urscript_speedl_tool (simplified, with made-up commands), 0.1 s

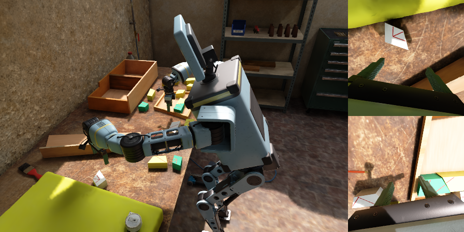R -62 916 1457, 0 100 1, 19 -1 98, 65. L -426 877 915, 0 100 -1, -71 0 70, 110. Base. Camera 1007, -2 56 83, 100 3 0

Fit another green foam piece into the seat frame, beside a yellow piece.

right: speedl(in_tool([0.077, -0.274, 0.001, -0.02, 0.02, -1.47]), a=5)
right: rq_move(104)
left: speedl(in_tool([0.000, 0.000, 0.000, 0.00, 0.00, 0.00]), a=5)
left: rq_move(0)
set_base([0.000, 0.000, 0.00])
